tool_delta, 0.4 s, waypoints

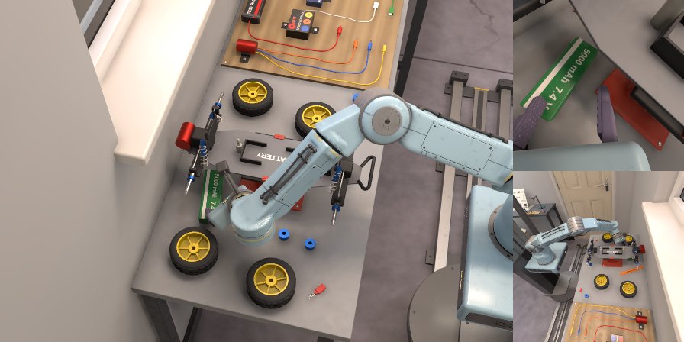R -70 1233 770, -23 60 76, 76 -38 53, 71. Base. Camera 1301, -1 83 55, 100 2 0

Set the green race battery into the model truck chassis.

R479513487498499499501 B500500500
